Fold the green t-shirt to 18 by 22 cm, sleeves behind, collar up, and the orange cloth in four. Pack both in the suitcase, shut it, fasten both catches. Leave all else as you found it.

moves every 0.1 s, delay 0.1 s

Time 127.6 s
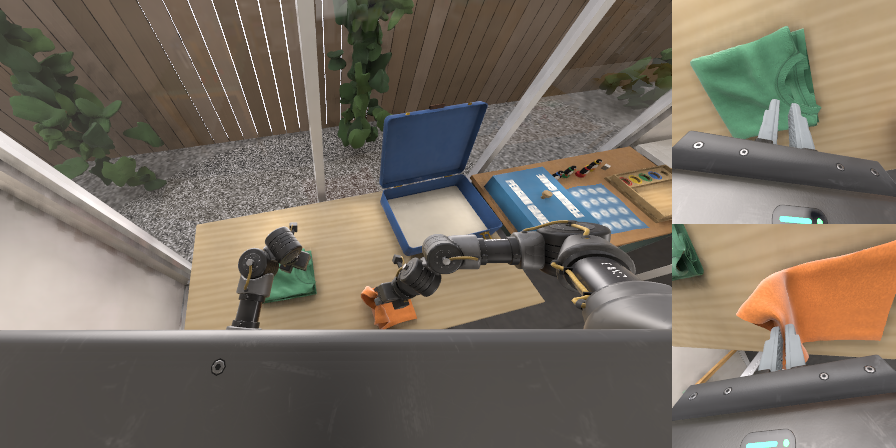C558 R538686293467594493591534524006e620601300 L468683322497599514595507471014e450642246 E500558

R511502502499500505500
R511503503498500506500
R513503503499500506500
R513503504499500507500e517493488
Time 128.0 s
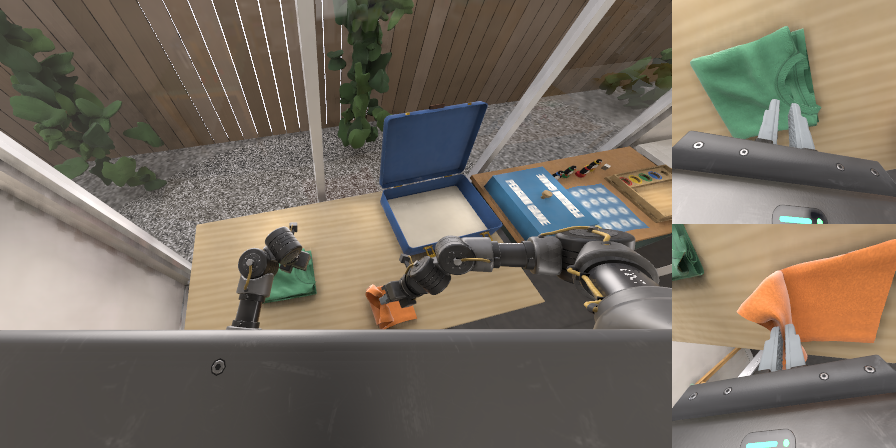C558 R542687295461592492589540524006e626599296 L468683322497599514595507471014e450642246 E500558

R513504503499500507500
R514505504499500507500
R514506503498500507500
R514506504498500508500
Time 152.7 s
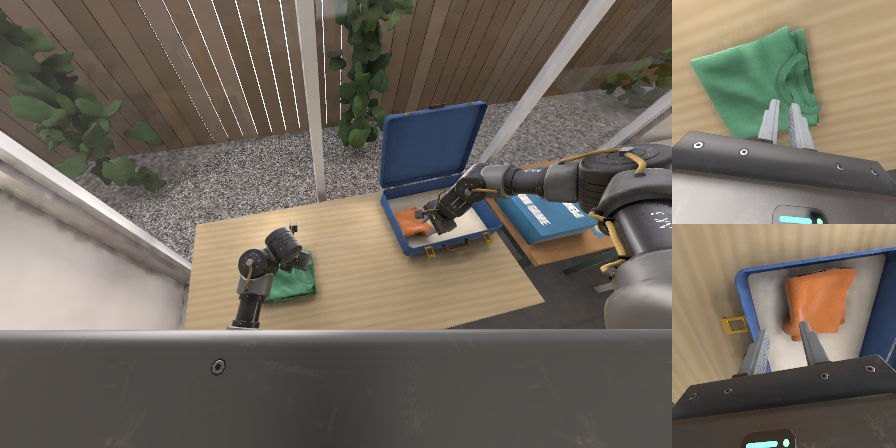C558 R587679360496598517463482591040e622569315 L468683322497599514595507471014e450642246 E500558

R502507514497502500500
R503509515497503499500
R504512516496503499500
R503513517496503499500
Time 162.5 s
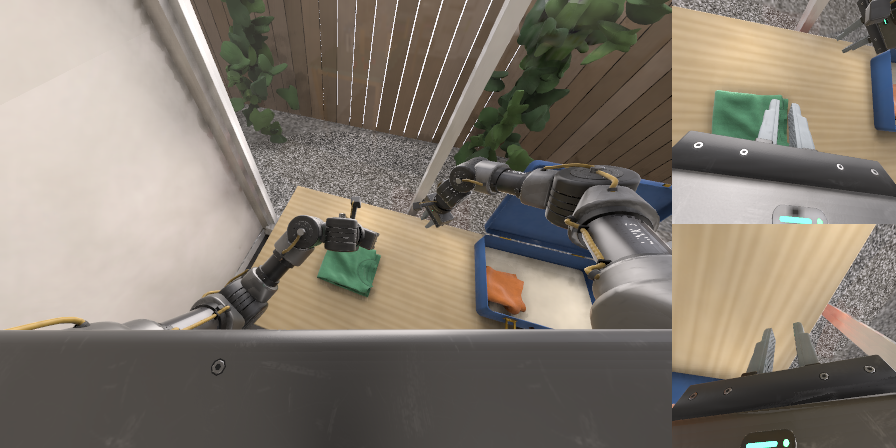C558 R589683368497599513466487593025e617579315 L531653336541579545585485450014e448633280 E500558

L532512453492514496500e493474542
L515524452489513500500e493472541
L498532456487511504500e492470538
L482539461486508508500e491470536
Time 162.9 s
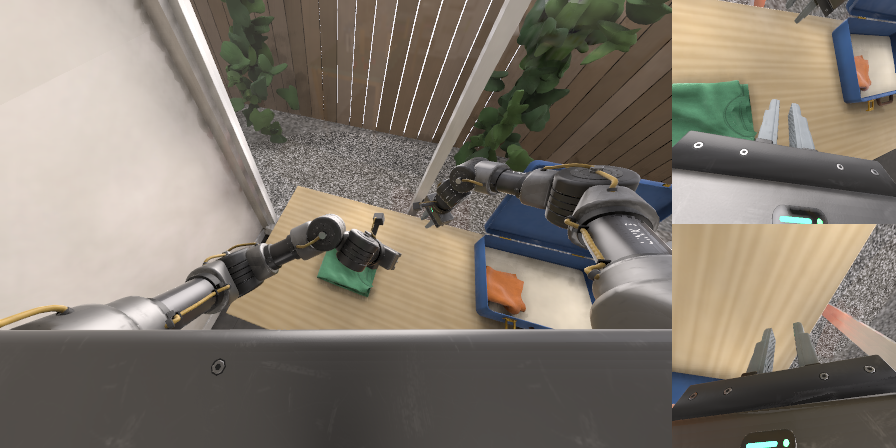C558 R589683368497599513466487593025e617579315 L545656320554578531573475437014e446623296 E500558

L469540469486504512500e492469532
L458540476487502515500e493470529
L453536483488499515500e494471525
L450533489489498516500e493474522
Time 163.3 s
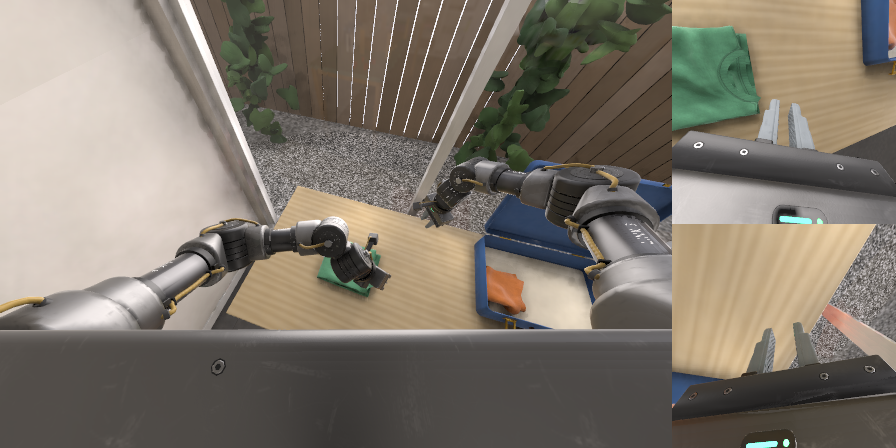C558 R589683368497599513466487593025e617579315 L536671307544589513573473437014e442612308 E500558

L451527495491496515500e494477518
L457521498494496513500e496481515
L465515500495496510500e497484512
L475510500497497508500e499489508
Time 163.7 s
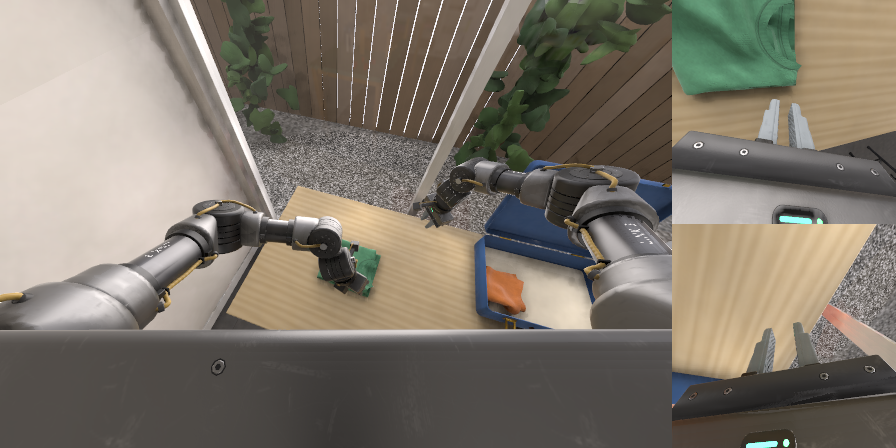C558 R589683368497599513466487593025e617579315 L518682304527596504580480443014e440604315 E500558

L485505500e500493504
L493502500
hold
hold
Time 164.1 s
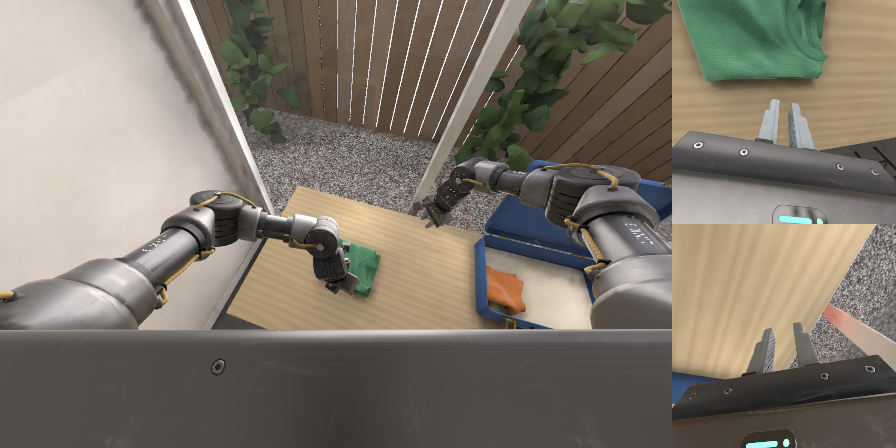C558 R589683368497599513466487593025e617579315 L511684304520598502582484445014e439600317 E500558

hold
R496500497499499500522 L501500500499500500534
R491500494499497500500
R482500490497494499500
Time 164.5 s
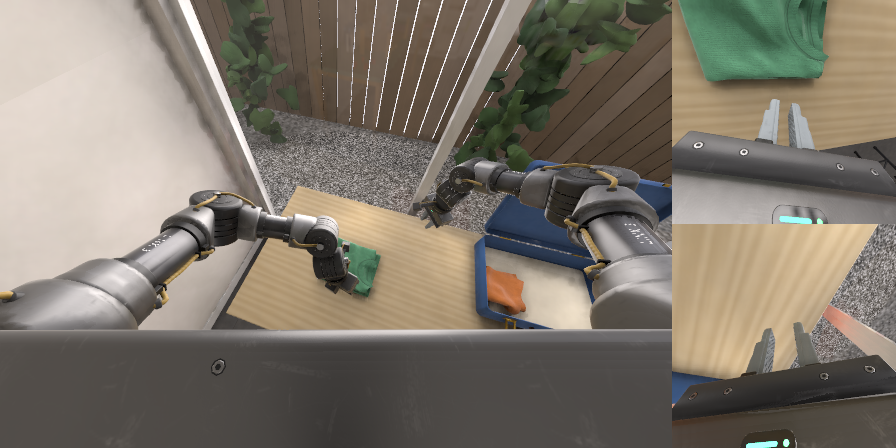C558 R588683367497599512466487593034e617579315 L511685305520598502582484446014e439600317 E500558

R474500486496492499500
R465500481495490499500
R459501477494488499500
R455501473493486499500
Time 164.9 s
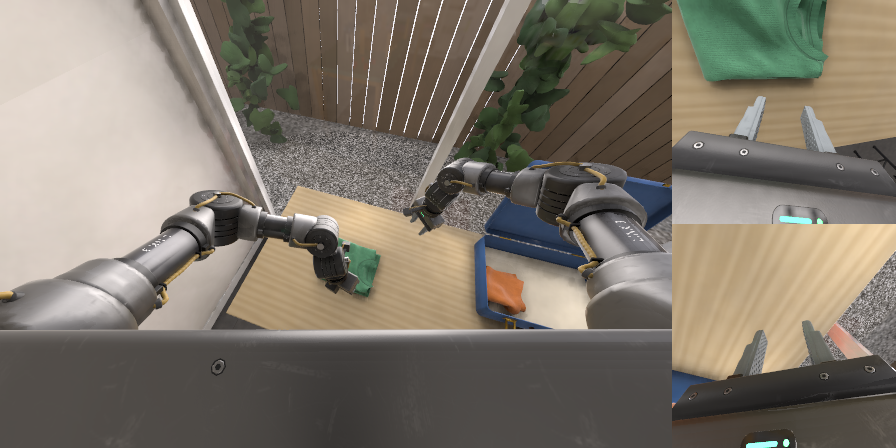C558 R578683361497600507455492589047e613580317 L511685305520598501582484446048e439600317 E500558

R451501472492485498500
R448501470492485498500
R447501470492485498500
R448501470492484499500e459503513
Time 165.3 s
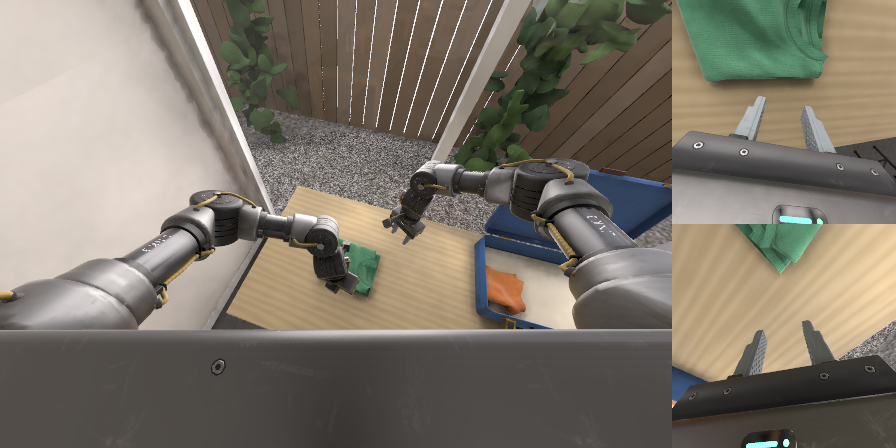C558 R559684350499600497439502579047e603581321 L511685305520598501582484446048e439600317 E500558

R449501471492484499500
R453500472493485499500
R457501474493487498500
R462500478494489499500
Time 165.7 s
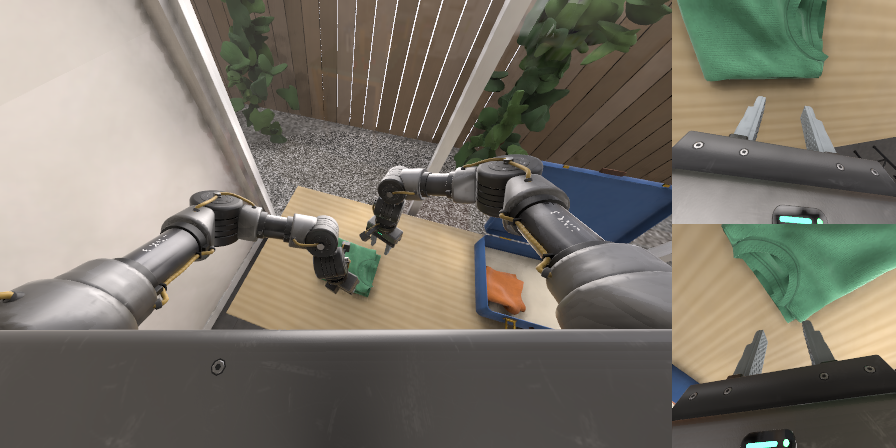C558 R541684339503599488424510564047e587583325 L511685305520598501582484446048e439600317 E500558

R468500482495491499500
R477500486496493499500
R486501491497495499500
R493500495
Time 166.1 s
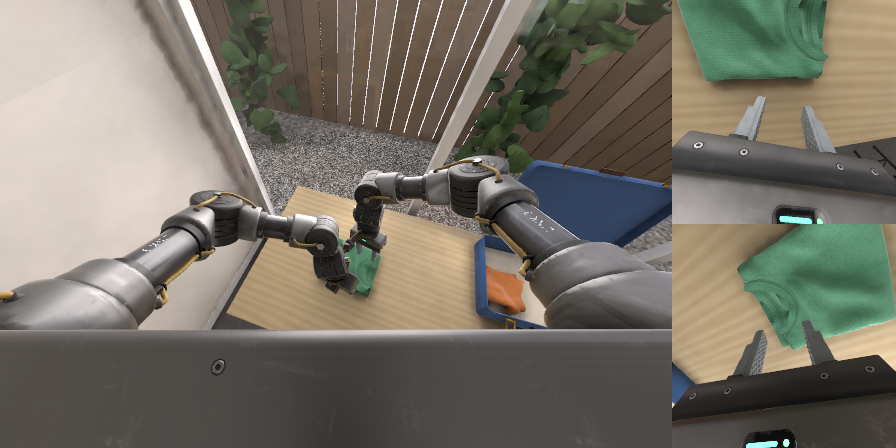C558 R530685332506598482417515554047e574585326 L511685305520598501582484446048e439600317 E500558

hold
hold
R500500500
hold
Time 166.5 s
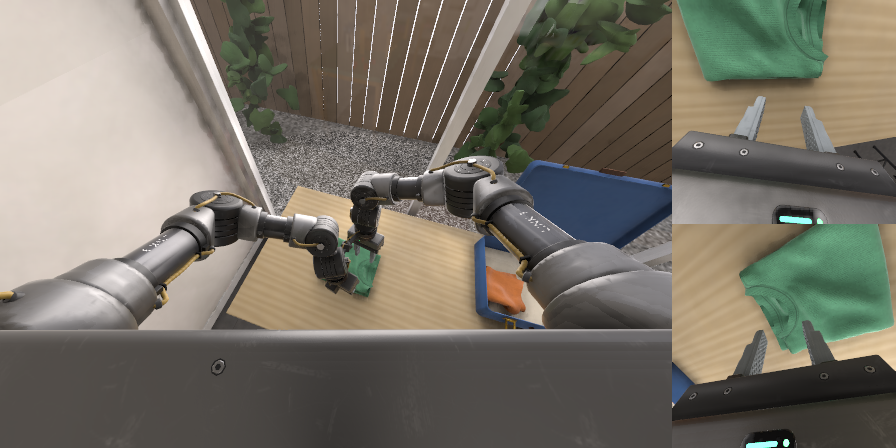C558 R528685332507598481417516553047e572585326 L511685305520598501582484446048e439601317 E500558

B504500505
B514500520
L499500500 B527501538
R498502504 L498501503500500500500 B537502553
R497502505 B541502557
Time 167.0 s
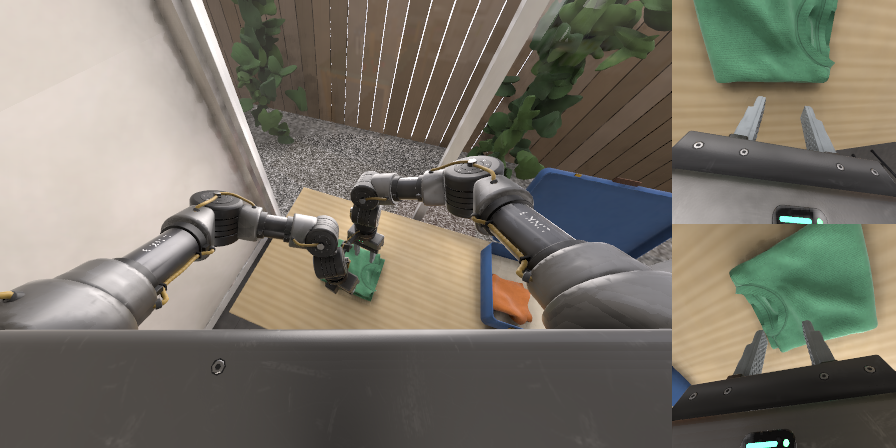C557 R528684333506598482417515553047e571585329 L510684306520598502582485445048e438601319 E500558

R497501503 B538502552
B527501538
B513500519
R503497493
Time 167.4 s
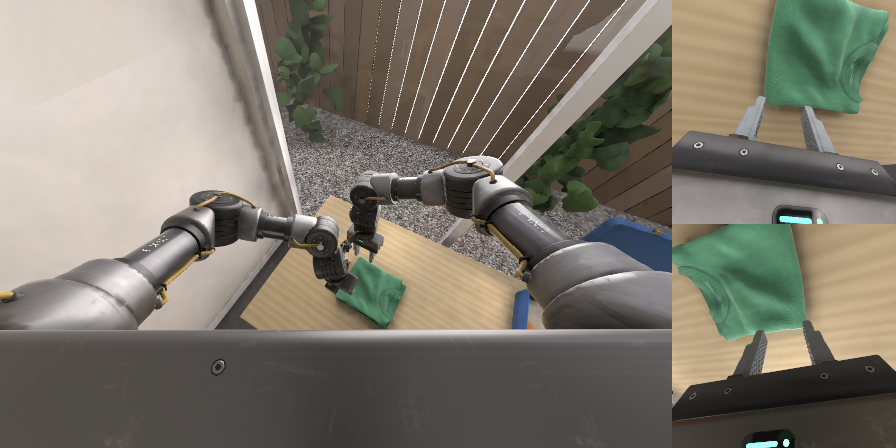C558 R528685330507598480417517553047e572585323 L511685303520598501582484446048e440600314 E500558

hold
hold
R500501502
hold
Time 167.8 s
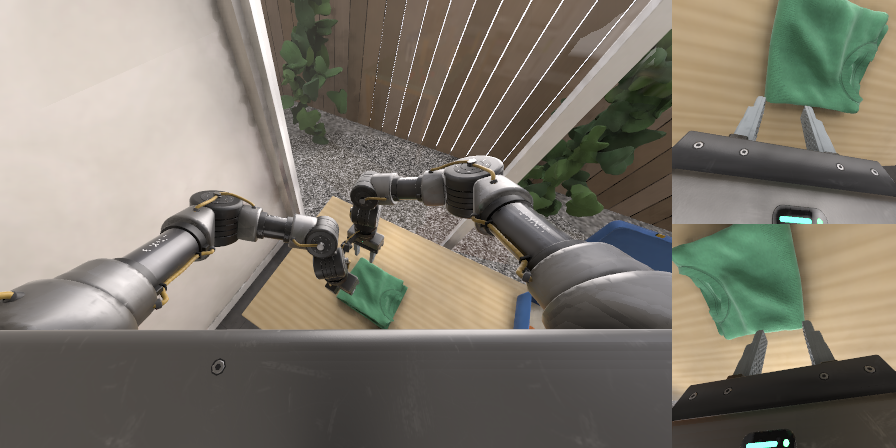C557 R528684333507598482417516553047e571585329 L510684305520598502582485445048e438601319 E500558

hold
hold
hold
hold
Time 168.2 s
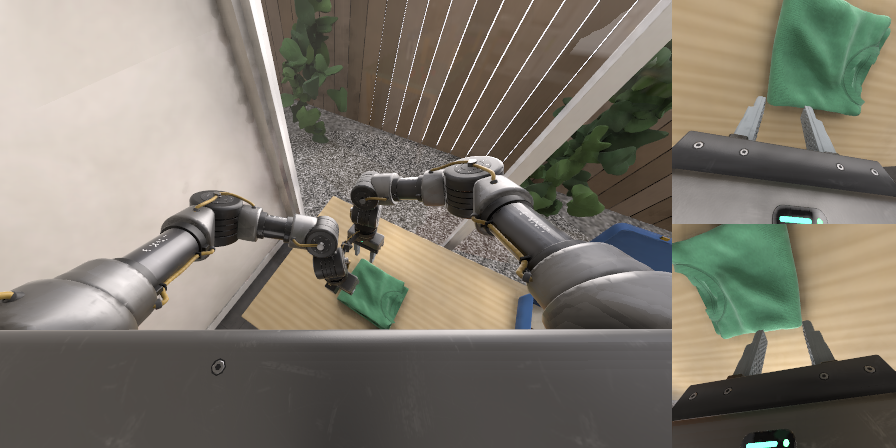C558 R528685332507598481417516553047e572585326 L511685304520598502582484446048e439600317 E500558

hold
R499504502 L499504502
R499508501 L499508501
R499513499 L499513500
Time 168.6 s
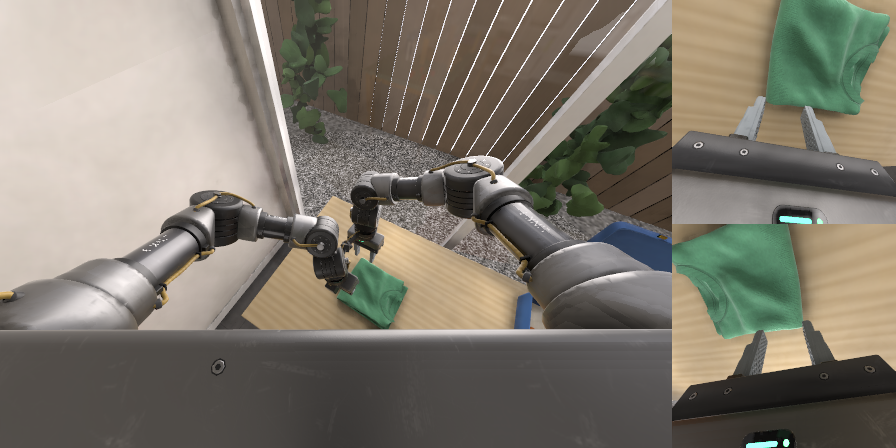C558 R528685332507598481417516553047e571586326 L511685304520598502582484446048e439601316 E500558

R499518499500499500500 L500518499
R499523501 L499523500500499500500
R498527502 L499527500
R498528502 L498528501
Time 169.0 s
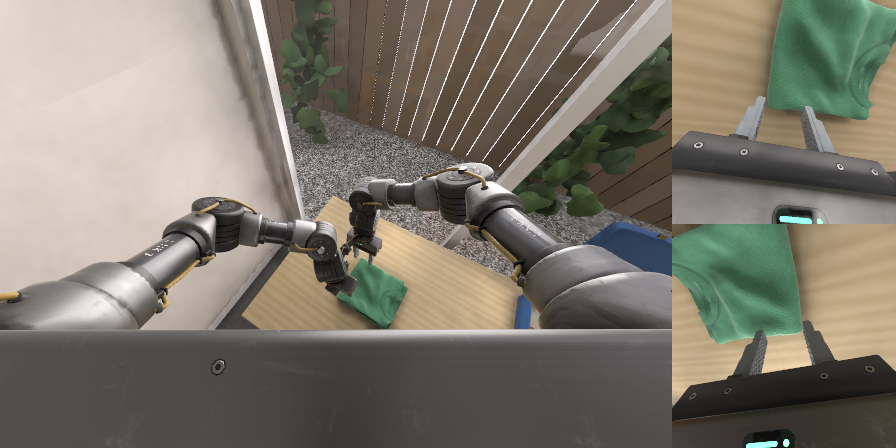C558 R528693332507598481416516552047e567591324 L510693305519598502583484446048e439606314 E500558

R498528501501499500500 L499528501
R499526500 L499525501500499500500e502509492
R499523500 L499522499e502508493
R499517501 L499516500e501506495
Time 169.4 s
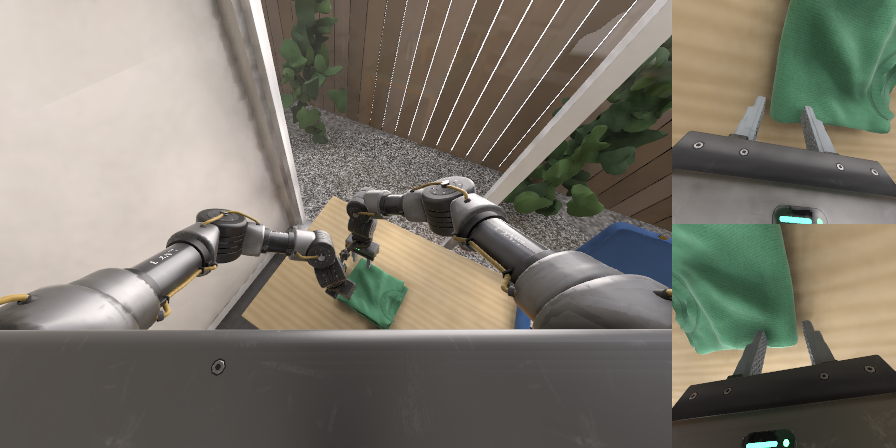C558 R527702332507598481416516552047e563596321 L510702305519598501583484447048e439609310 E500558

R499511501 L499512500e500505496
R499505501 Le500502498
R500502500500499500500
L501500500
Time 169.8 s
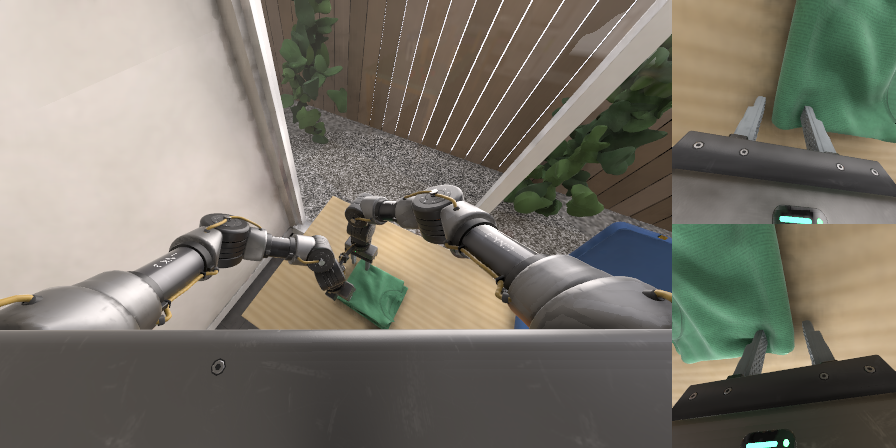C558 R527707333507598481416516552048e559599319 L510707305519598501583484447048e440611309 E500558

hold
hold
hold
hold
R500501500 L500501500
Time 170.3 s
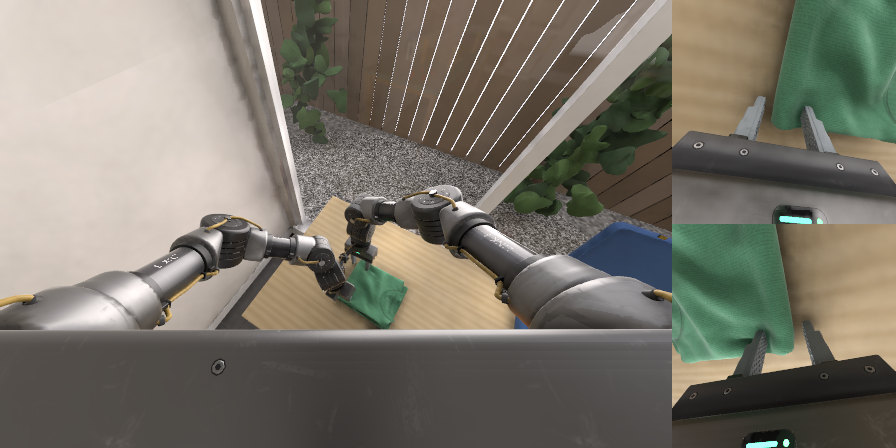C558 R527707333507598481415516551048e559599319 L510707305519598502583484447048e440611309 E500558

R500502500
hold
L500501500
hold
hold
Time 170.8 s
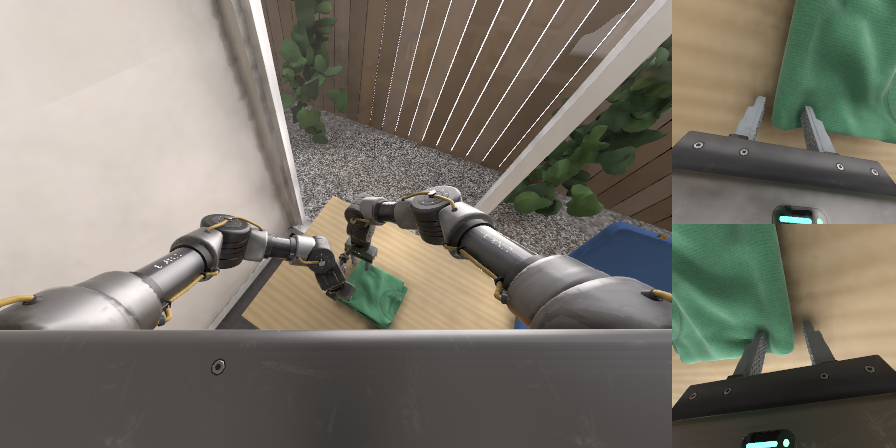C558 R527708333507598481416516551048e558599319 L510708305519598502583484447048e440611309 E500558

hold
R500501500
R500502500 L500501500
hold
hold
L500501500
hold
hold
R500502500 L500501500
R500503500 L500502500
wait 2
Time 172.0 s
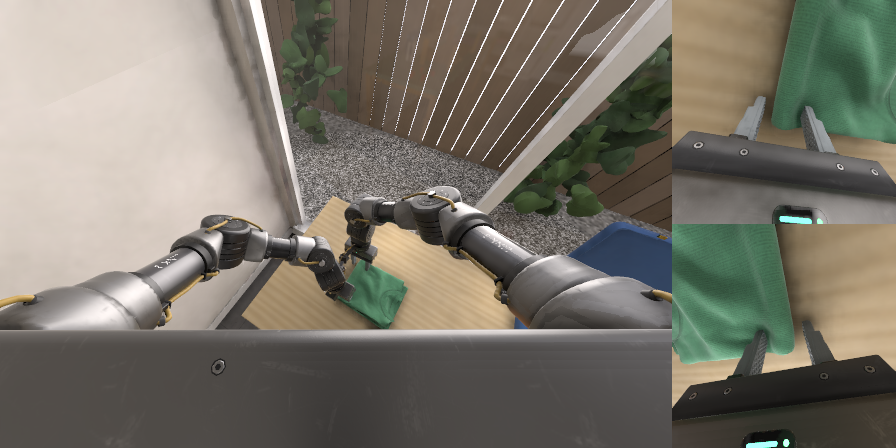C558 R527708333507598481415516551047e558599319 L510708305520598502583484447048e440612309 E500558

hold
R503503498500500500487 L502502499500500500486
R505503496 L505502497
hold
R505503497 L502502499
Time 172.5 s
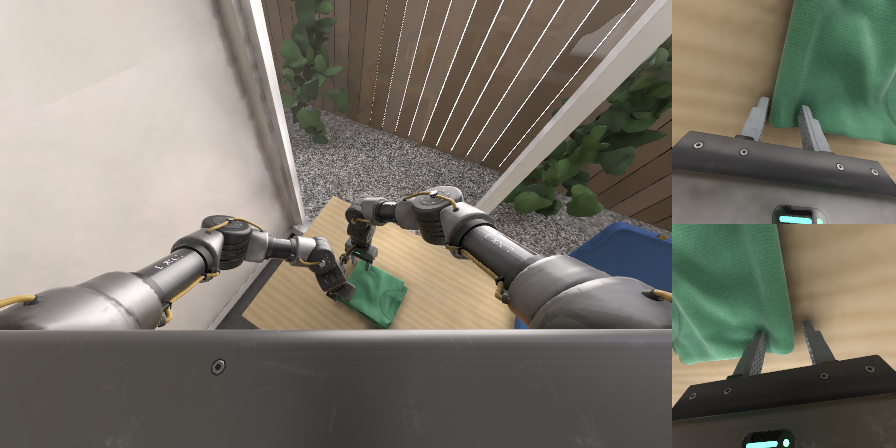C558 R528708332507598482415515551046e560599319 L511708304520598502583484447034e441612308 E500558

R502502499499501501497
hold
R500502500500500500500
hold
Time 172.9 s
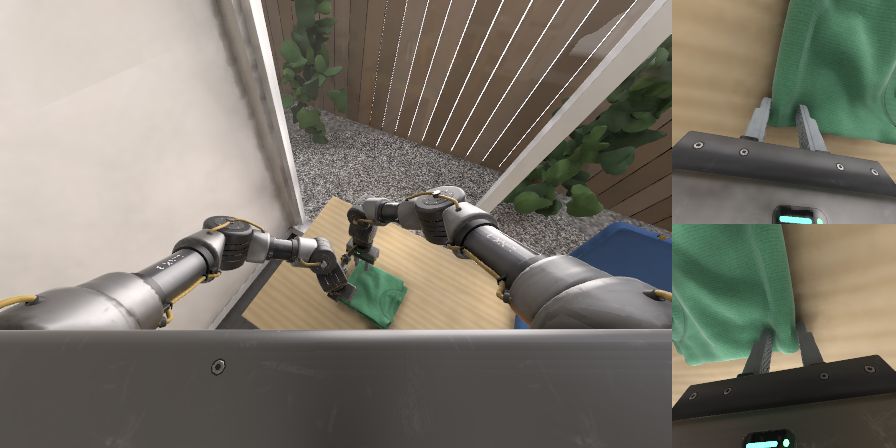C558 R529708332507598481416516551032e561599319 L511708304520598502583484447034e441612308 E500558

hold
hold
R503503498500500501490 L503502498500500500490
R506503497 L505502497500500500490
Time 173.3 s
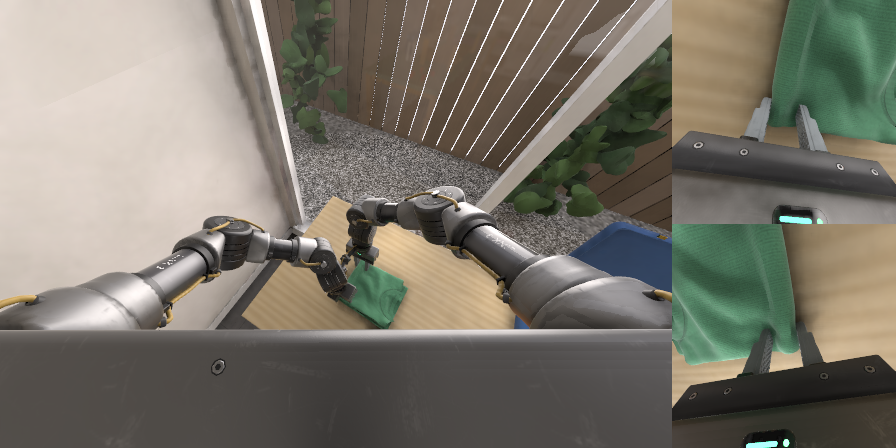C558 R528708332508598481416516551032e560599319 L511708304520598502583484447034e441612308 E500558

L505502497500500500490
R503502499500500500497 L503502498500500500490
hold
R501503500
